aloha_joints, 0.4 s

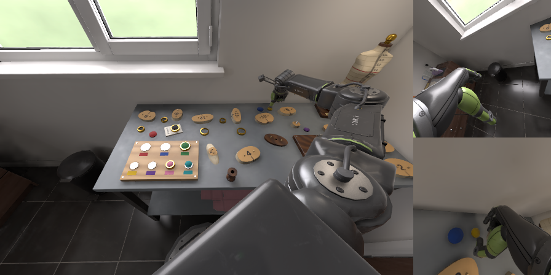R joints 79 82 -94 62 -116 54 -119, 416 -741 39, 0 1 -100, 38 -92 -1, 22, tips 16 21 107, 17 73 108, 7 43 74, -10 40 66, -22 39 59. L joints 114 77 -70 99 88 -98 22, 424 416 362, 0 0 -100, -100 0 0, 96, tips 15 12 123, 21 -106 124, 4 -106 125, -13 -107 122, -28 -104 102. Torso joints 319. Base. Head -35 49. Camera 85 -46 524, 53 -37 -76, -57 -82 0
[1.992, 1.338, -1.225, 1.736, 1.541, -1.704, 0.388, 1.00, 0.015, 0.012, 0.123, 0.021, -0.106, 0.124, 0.004, -0.106, 0.125, -0.013, -0.107, 0.122, -0.028, -0.104, 0.102, 1.385, 1.431, -1.645, 1.076, -2.030, 0.937, -2.084, 0.23, 0.016, 0.021, 0.107, 0.017, 0.073, 0.108, 0.007, 0.043, 0.074, -0.010, 0.040, 0.066, -0.022, 0.039, 0.059, 0.319, 0.000, 0.000, 0.000, -0.611, 0.860]

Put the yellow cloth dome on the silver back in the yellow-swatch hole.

[1.995, 1.333, -1.224, 1.730, 1.541, -1.709, 0.387, 1.00, 0.015, 0.012, 0.123, 0.021, -0.106, 0.124, 0.004, -0.106, 0.125, -0.013, -0.107, 0.122, -0.028, -0.104, 0.102, 1.415, 1.402, -1.697, 1.022, -2.016, 0.926, -2.071, 0.23, 0.016, 0.020, 0.106, 0.016, 0.073, 0.108, 0.007, 0.044, 0.074, -0.010, 0.040, 0.066, -0.021, 0.039, 0.059, 0.317, 0.000, 0.000, 0.000, -0.611, 0.860]
